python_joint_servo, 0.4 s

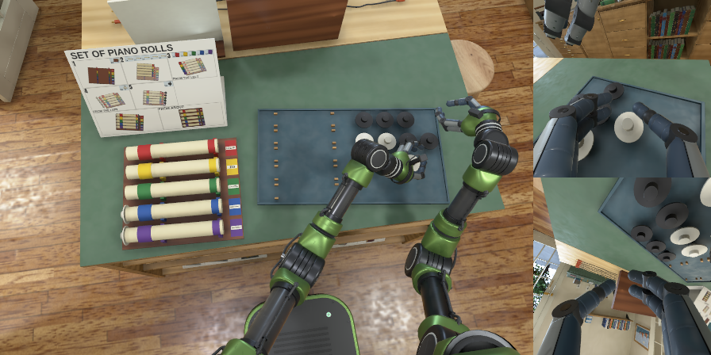R joints 30 32 107 13 -68 -141, 699 -458 187, 71 28 -65, -56 78 -28, 17, tips 0 -18 145, 12 17 147, -12 16 147. L joints -40 48 62 51 -87 35, 594 -384 106, 39 -76 -51, -92 -28 -28, 28, tips 0 23 145, 12 -22 146, -12 -22 147. Torso joints 488. Base. Camera 251 115 1194, 30 -3 -95, -13 -99 0
right.servo_j([0.526, 0.555, 1.870, 0.225, -1.189, -2.454])
right.gripper.move(0.017)
right.move_thumb(0.000, -0.018, 0.145)
right.move_index(0.012, 0.017, 0.147)
right.move_middle(-0.012, 0.016, 0.147)
left.servo_j([-0.701, 0.843, 1.082, 0.883, -1.513, 0.618])
left.gripper.move(0.028)
left.move_thumb(0.000, 0.023, 0.145)
left.move_index(0.012, -0.022, 0.146)
left.move_middle(-0.012, -0.022, 0.147)
torso.move(0.488)
base.move(0.000, 0.000, 0.000)

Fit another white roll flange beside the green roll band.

right.move_thumb(0.000, -0.017, 0.146)
left.servo_j([-0.701, 0.820, 1.041, 0.887, -1.473, 0.569])
left.move_thumb(0.000, 0.024, 0.145)
